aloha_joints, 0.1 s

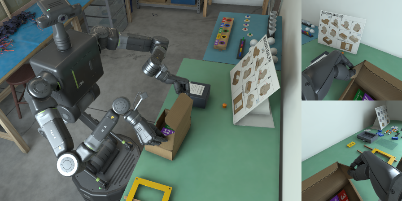R joints 54 28 -47 117 12 -100 115, 556 -123 974, 52 43 -74, 62 -79 -2, 0, tips 16 41 124, 18 53 126, 6 45 63, -10 43 56, -22 42 51. L joints 69 37 -65 117 23 -95 130, 555 123 974, 52 -43 -74, -62 -79 3, 0, tips 16 -40 124, 16 -53 126, 6 -45 63, -10 -42 56, -22 -42 51. Torso joints 261. Base. Camera 861 -672 1825, -38 60 -70, 89 46 -9
[1.197, 0.646, -1.138, 2.046, 0.406, -1.654, 2.276, 0.00, 0.016, -0.040, 0.124, 0.016, -0.053, 0.126, 0.006, -0.045, 0.063, -0.010, -0.042, 0.056, -0.022, -0.042, 0.051, 0.939, 0.497, -0.818, 2.045, 0.218, -1.740, 2.009, 0.00, 0.016, 0.041, 0.124, 0.018, 0.053, 0.126, 0.006, 0.045, 0.063, -0.010, 0.043, 0.056, -0.022, 0.042, 0.051, 0.261, 0.000, 0.000, 0.000]

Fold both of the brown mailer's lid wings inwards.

[1.176, 0.582, -1.209, 2.099, 0.254, -1.764, 2.402, 0.00, 0.019, -0.060, 0.116, 0.020, -0.031, 0.116, 0.006, -0.045, 0.062, -0.011, -0.042, 0.056, -0.021, -0.041, 0.051, 0.911, 0.443, -0.900, 2.097, 0.044, -1.810, 2.112, 0.00, 0.020, 0.059, 0.117, 0.020, 0.032, 0.117, 0.006, 0.045, 0.063, -0.010, 0.043, 0.055, -0.022, 0.042, 0.051, 0.261, 0.000, 0.000, 0.000]
